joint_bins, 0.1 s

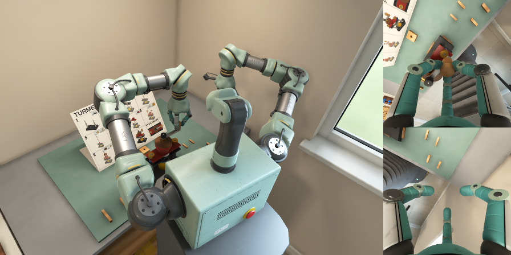R joints 117 60 -101 105 -116 122 -100, 447 -345 282, 0 0 -100, 23 -97 0, 55, tips 0 -36 136, 30 18 137, -31 18 137. L joints 111 0 -96 90 -100 101 -43, 426 -94 255, 0 0 -100, -17 -99 0, 19, tips 0 19 145, 16 -9 145, -13 -7 146. Torso joints 378. Base. Camera -292 333 986, 61 -43 -67, -52 -85 6

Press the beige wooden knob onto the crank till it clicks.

128 128 128 128 128 128 128 99 128 128 128 128 128 128 128 128 128 127 128 127 128 128 127 128 52 128 127 128 127 129 127 128 129 127 128 128 128 128
